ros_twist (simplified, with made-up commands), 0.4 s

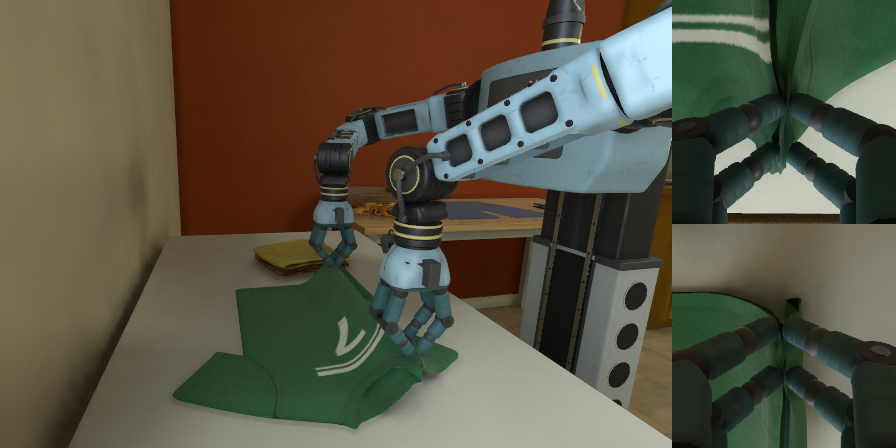R 408 -189 70, -1 -1 -100, -100 0 1, 0, tips 19 -10 128, 19 7 128, -19 8 128, -19 -9 128. L 410 175 70, 0 0 -100, -100 0 0, 0, tips 19 9 129, 19 -7 127, -19 -8 129, -19 8 128. Base. Camera 647 589 325, -29 -93 -21, -96 29 4

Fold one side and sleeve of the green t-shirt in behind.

right_twist: {linear: {x: 0.006, y: 0.001, z: 0.008}, angular: {x: 0.01, y: 0.00, z: 0.00}}
right_gripper: {position: 0.000}
right_thumb: {thumb_x: 0.000, thumb_y: 0.000, thumb_z: 0.000}
right_index: {index_x: 0.000, index_y: 0.000, index_z: 0.000}
right_middle: {middle_x: 0.000, middle_y: 0.000, middle_z: 0.000}
right_ring: {ring_x: 0.000, ring_y: 0.000, ring_z: 0.000}
left_twist: {linear: {x: 0.006, y: -0.001, z: 0.009}, angular: {x: 0.00, y: 0.00, z: 0.00}}
left_gripper: {position: 0.000}
left_thumb: {thumb_x: 0.000, thumb_y: 0.000, thumb_z: 0.000}
left_index: {index_x: 0.000, index_y: 0.000, index_z: 0.000}
left_middle: {middle_x: 0.000, middle_y: 0.000, middle_z: 0.000}
left_ring: {ring_x: 0.000, ring_y: 0.000, ring_z: 0.000}
cmd_vel: {linear: {x: 0.000, y: 0.000}, angular: {z: 0.000}}
